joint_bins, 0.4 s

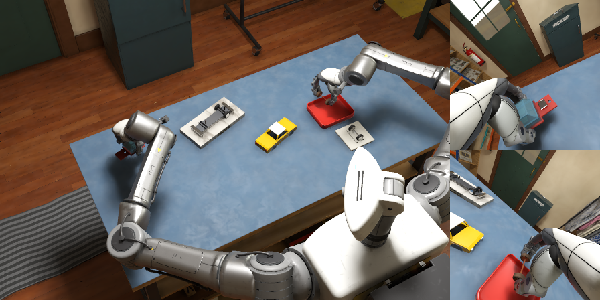R joints 64 76 -64 91 -104 51 -154, 679 -338 86, 0 0 -100, 99 16 0, 51, tips 13 17 134, 25 84 136, 7 84 136, -11 47 60. L joints 56 54 -45 92 43 -81 60, 771 346 104, 0 0 -100, -95 -30 0, 46, tips 13 -18 134, 26 -81 136, 7 -81 136, -12 -46 60. Torso joints 662. Base. Camera -300 551 1477, 53 -27 -80, -45 -89 0

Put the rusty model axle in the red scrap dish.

118 133 127 126 131 117 119 89 128 128 128 128 128 128 128 128 128 128 128 128 128 128 128 128 128 128 128 77 128 128 128 128 128 128 128 128 128 128 128 128 128 128 128 128
